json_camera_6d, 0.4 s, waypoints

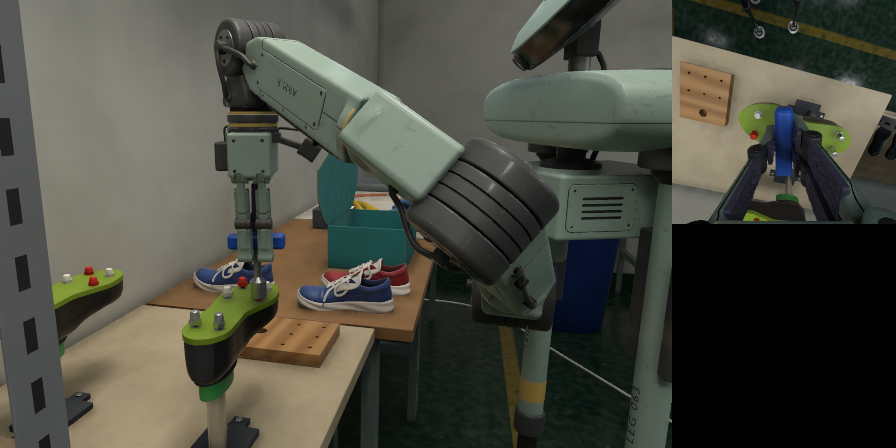R -104 28 685, 0 98 21, -1 21 -98, 16. Camera 420, 0 -98 -21
{"arm": {"position": [-0.104, 0.028, 0.685], "rotation": [1.000, 0.001, -0.010, -0.010, 0.207, -0.978], "gripper": 0.016}}

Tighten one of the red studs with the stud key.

{"arm": {"position": [-0.104, 0.026, 0.685], "rotation": [0.695, -0.144, 0.704, 0.719, 0.144, -0.680], "gripper": 0.000}}
